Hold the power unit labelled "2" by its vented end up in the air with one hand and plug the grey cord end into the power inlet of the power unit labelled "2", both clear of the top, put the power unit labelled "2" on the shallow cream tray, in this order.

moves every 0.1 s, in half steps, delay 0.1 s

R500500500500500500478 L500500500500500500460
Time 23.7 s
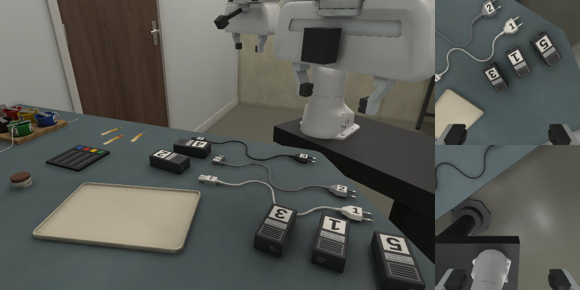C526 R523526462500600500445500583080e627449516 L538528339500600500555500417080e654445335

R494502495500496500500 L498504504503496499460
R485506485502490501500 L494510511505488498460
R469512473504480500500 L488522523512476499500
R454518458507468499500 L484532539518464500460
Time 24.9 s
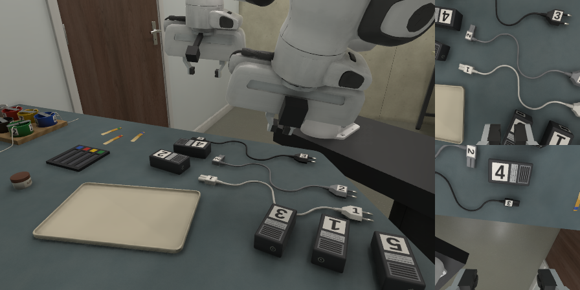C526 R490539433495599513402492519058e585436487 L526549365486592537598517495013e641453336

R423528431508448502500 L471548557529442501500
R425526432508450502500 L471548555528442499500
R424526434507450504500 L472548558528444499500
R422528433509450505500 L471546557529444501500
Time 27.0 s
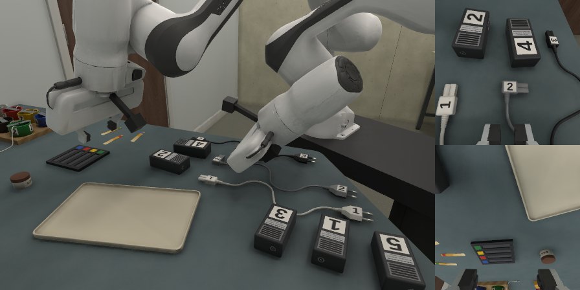C526 R438557386473595515451500413058e543469443 L510575395440569540545488589013e618483342

L478524511
L471530517
L473528517499498502500
L479522514
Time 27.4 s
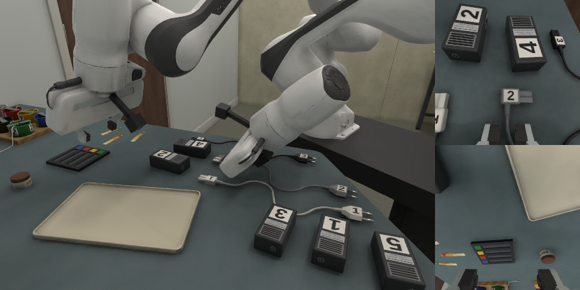C526 R438557386473595515450500413058e543469443 L506580398440569540545488588013e617487348

L485514508
L490506506
hold
hold
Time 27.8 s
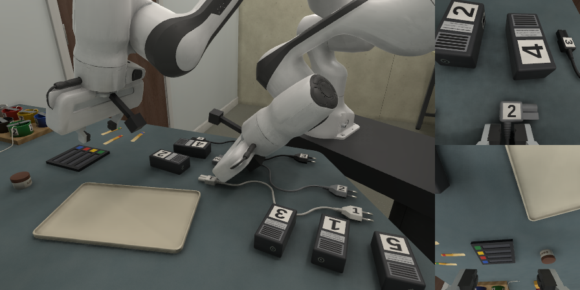C526 R438558386473595515450500413058e543469443 L502583400439569539545489589013e617492353

hold
hold
hold
hold
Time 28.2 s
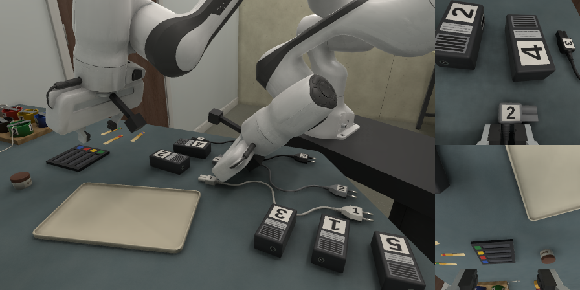C526 R438557386473595515450500413058e543469443 L502583400439569539544489589012e616492353

L499504497
hold
hold
L500504500500500500488
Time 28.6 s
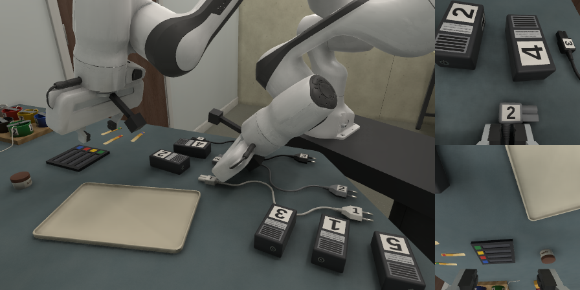C526 R438557386473595515450500413058e543469443 L502583400439569539544489589012e616492352

hold
hold
hold
hold
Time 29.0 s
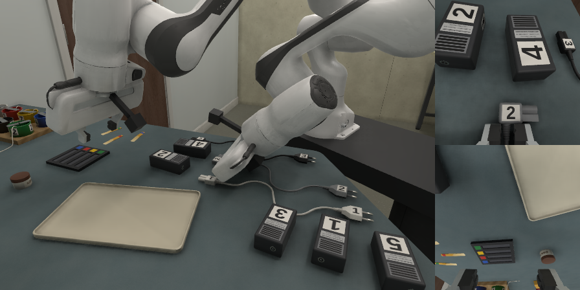C526 R438557386473595515451500413058e543469443 L502583400439569539544489589006e616492352

L500502500
L500500500
L500490500
R502500501 L501476498
R510502503 L507458490
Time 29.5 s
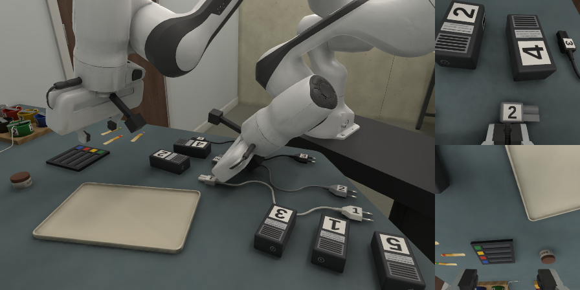C526 R438558386473595515450500413058e543469443 L502583400439569539545489589005e616492352

R521506504 L516452479501502503500
R531510505 L522460466503502504500
R539512507 L529474461504502502500
R545514512e526474502 L534480461505504503500
